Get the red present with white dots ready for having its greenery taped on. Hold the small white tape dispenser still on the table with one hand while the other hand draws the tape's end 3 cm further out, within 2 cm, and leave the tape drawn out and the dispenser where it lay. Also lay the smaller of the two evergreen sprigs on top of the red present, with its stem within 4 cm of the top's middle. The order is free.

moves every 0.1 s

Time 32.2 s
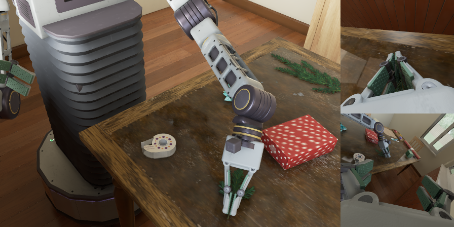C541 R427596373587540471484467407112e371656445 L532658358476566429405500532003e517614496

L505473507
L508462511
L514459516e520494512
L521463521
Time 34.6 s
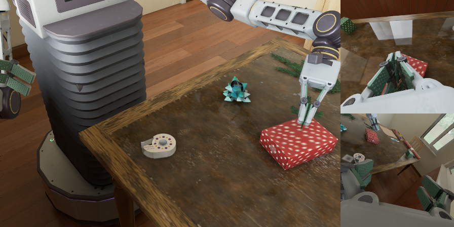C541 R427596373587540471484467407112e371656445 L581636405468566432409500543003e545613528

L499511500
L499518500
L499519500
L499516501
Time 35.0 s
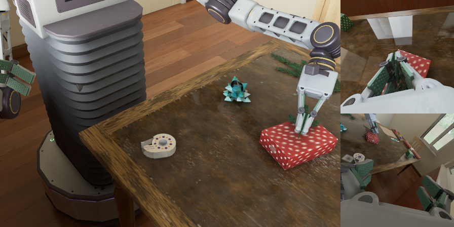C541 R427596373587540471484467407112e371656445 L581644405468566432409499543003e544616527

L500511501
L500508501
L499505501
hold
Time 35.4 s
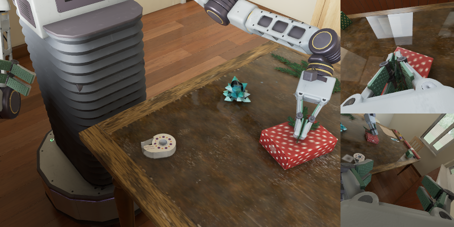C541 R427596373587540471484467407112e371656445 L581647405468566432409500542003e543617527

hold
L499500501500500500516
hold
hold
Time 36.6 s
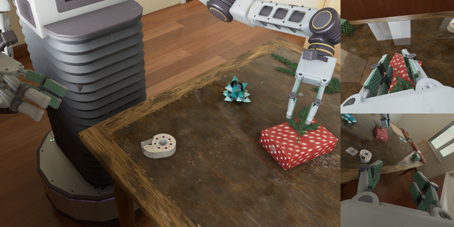C541 R440608383586545477498457410080e370659455 L577634409466566433411500546042e545616531

R531527524494492506500 L458494508501509499500e500507510
R531527524494492506500 L451501508501510500500
R531527524493491507500 L448503507501511500500
R531527524493491507500 L448504507501512499500
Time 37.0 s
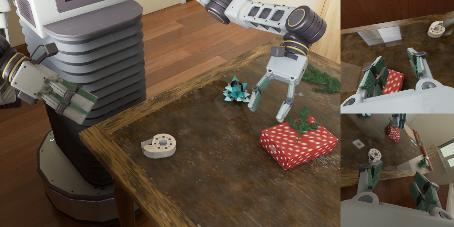C541 R454620393584552483514449415080e367661462 L556635412458568440419501558060e545620536

R531527523494492506500 L448503507501512499500
R531527523494492506500 L448502507501511500500
R531527524493492506500 L448503507501511500500
R530526523493492506500 L449503507501511500500
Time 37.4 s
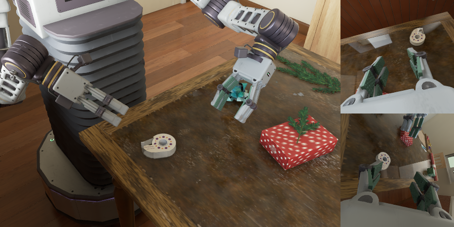C541 R468632403581558487529443423080e365661466 L534637414449569449429501571060e542625538

R529526522494493506500 L451502507501511500500
R524522519495494505500 L458502506501510499500
R518515514496495504500 L469502505501507499500e498501496
R510508508498497502500 L480500503501504500500
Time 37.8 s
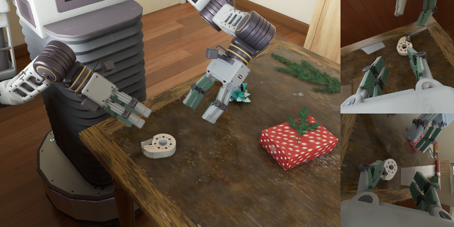C541 R478641411577563489539440430080e366662466 L518638417444571456439500579060e540627537

R505503504499498501500 L490499502
R501501502 L497498501500501500500
R500499501 L499499501
hold
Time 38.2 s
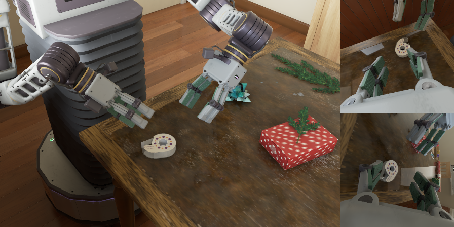C541 R479642411577563490540440431080e366662466 L516638417444571457439500580060e540627537

hold
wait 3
R499497501 L499498500
hold
L499498500
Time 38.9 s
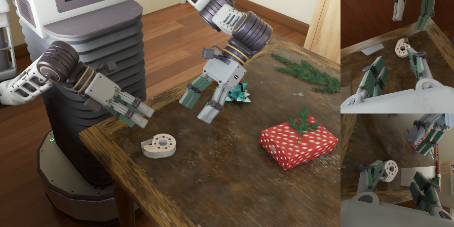C541 R479642411577563490540440431080e366662465 L516638416444571457440500580060e540627537

hold
hold
R500502503500500500460 L494502497500500500460
R502507506500500500460 L487506492500500500460
R505514510500500500460 L478512486500500500460
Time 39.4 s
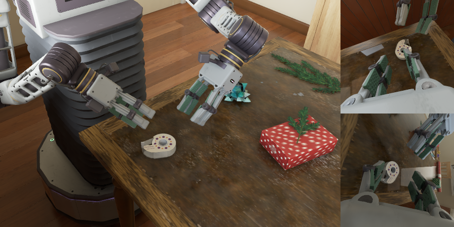C541 R480644413577563490540440431064e366662467 L513640414444571457440500580032e539628535

R508520513500500500460 L472516481500500500460
R509521513500500500460 L468518478500500500478
R508520511 L469518479
R506516506 L478516486
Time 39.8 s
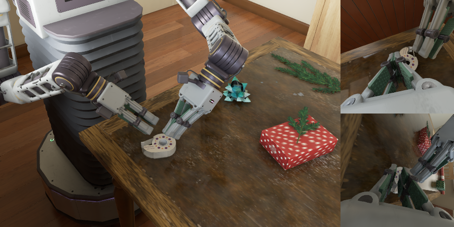C541 R484654418577563490540440431014e364662472 L500649405443571458440499580000e532631527

R504512501 L488514493
R503508498 L495513498
R503506497 L498511500
L499505500
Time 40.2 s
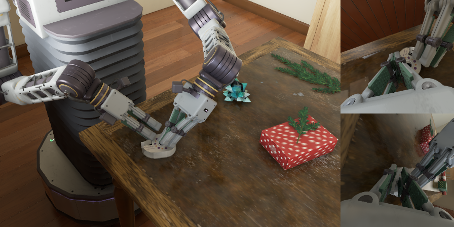C541 R485657417577563490540440431014e364662473 L498653403443570457440500580000e530633526

R500500500
hold
R500499500500500500485 L499504501500500500500
hold
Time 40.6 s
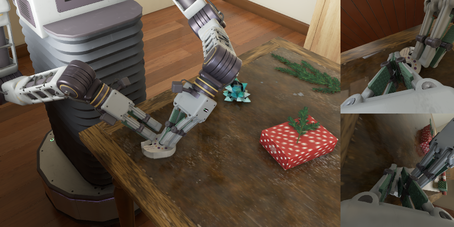C541 R485657417577563490540440431014e364662473 L498653403443570457440500580000e530633526

hold
R499499500
hold
hold
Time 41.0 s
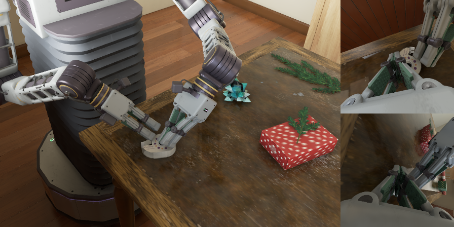C541 R485657416577563490540440431002e364662473 L498653403443570457440500580000e530633526

hold
hold
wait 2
R494499498
R490499496
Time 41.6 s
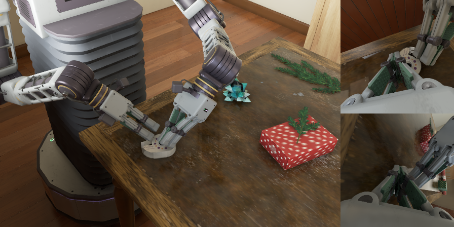C541 R484657416577563490540440431001e364662473 L498653403443570457440500580000e530633526

R489499496e491499496
R492499497
R495499498
hold
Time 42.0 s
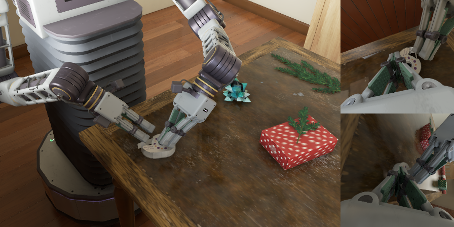C541 R482657414577563491540440431001e361662472 L498653403443570457440500580000e530633526

hold
R498499500500500500510
R498499500500500500508
hold
R500499500
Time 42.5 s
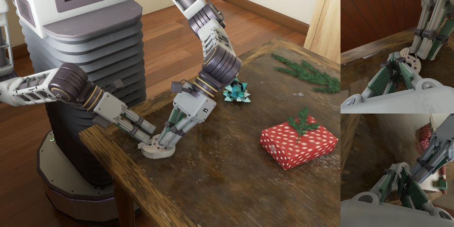C541 R481657414577563491540440431014e361662472 L498653403443570457440500580000e530633526

R500498501
R499495503
R496493504
R490494499
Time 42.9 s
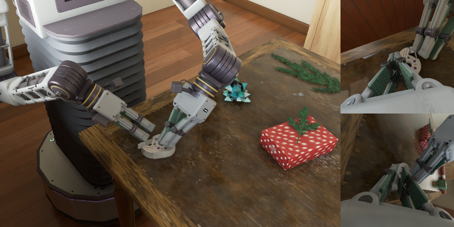C541 R480656415577563491540440431014e361662472 L498653403443570457440500580000e530633526

R485498493
R490503492
R498505493
R501503497
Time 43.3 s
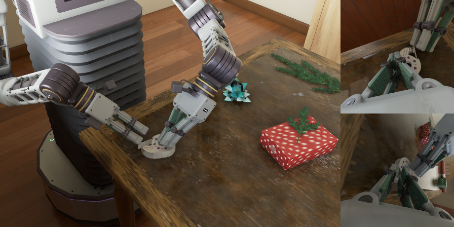C541 R477657412577563491540440431014e358661472 L498653403443570457440500580000e530633526

hold
R500499501
R500499500499500500486
hold
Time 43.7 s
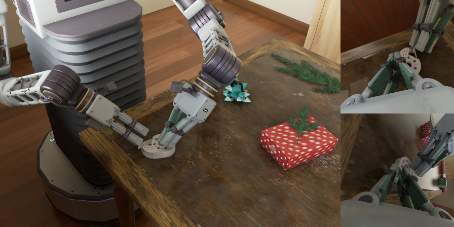C541 R477657412577563490540440431011e358661472 L498653403443570457440500580000e530633526

hold
hold
hold
R496500499
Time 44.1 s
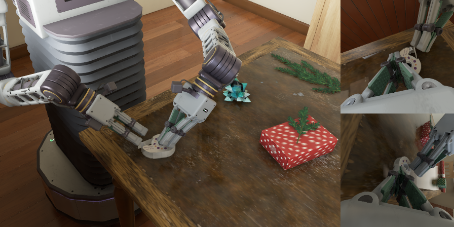C541 R477657411577563490540439431000e358661472 L498653403443570457440500580000e530633526

R492499497
R491499496
R492499497
hold
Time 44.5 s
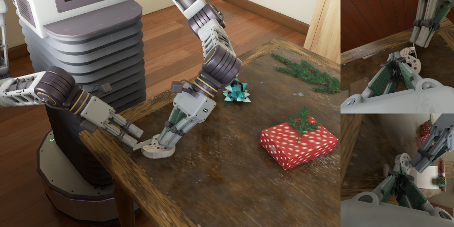C541 R474657410577563490540439431000e356661472 L498653403443570457440500580000e530633526

R498499500
hold
hold
R499499501500500500510
R499499501500500500508
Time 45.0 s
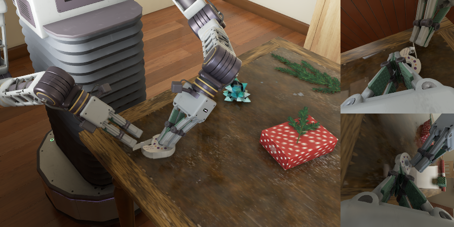C541 R474657410577563490540440431005e356661472 L498653403443570457440500580000e530633526

hold
R500499500
R498496501500500500506 L501500501
R494491501 L501494501
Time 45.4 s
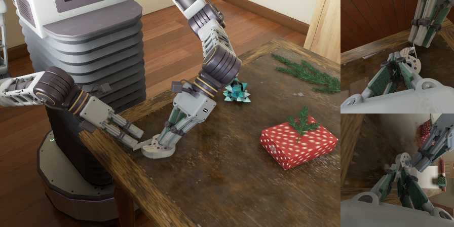C541 R473657410577563490540440431014e356661472 L498653403443570457440500580000e530633526

R489483501500500500526 L501482502
R485475500 L500469505
R482468495 L502465515500500500540
R480462487 L505466528e516493517
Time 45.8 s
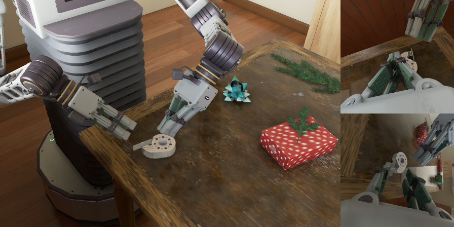C541 R467648409577563490540440431040e354660469 L498643406443570457439500580000e532631527

R480460482 L507470538
R481461481 L508474541
R485468484 L506480536
R490478488 L504486526
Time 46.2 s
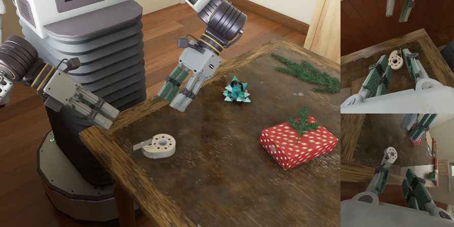C541 R459632401577563491541440431040e356659459 L501632422444570457439500579040e539630539

R494488493 L502491515
R497494498
hold
R500499501
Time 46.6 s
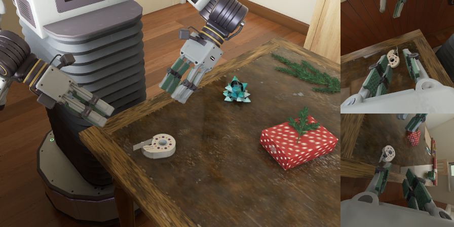C541 R458629399577563491541440431040e357658456 L502630425443570457440500580040e540629542

hold
hold
hold
hold
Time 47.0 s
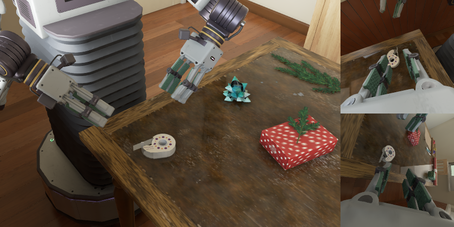C541 R458629399577563490541440431040e357658456 L502630425443570457440500580040e540629542

hold
hold
hold
hold
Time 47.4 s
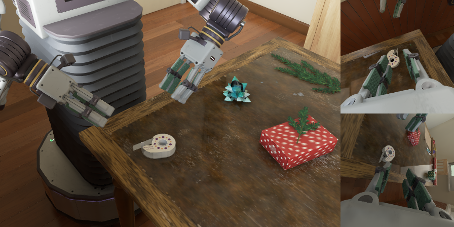C541 R458629399577563490541440431040e357658456 L502630425443570457440500580040e540629542

done
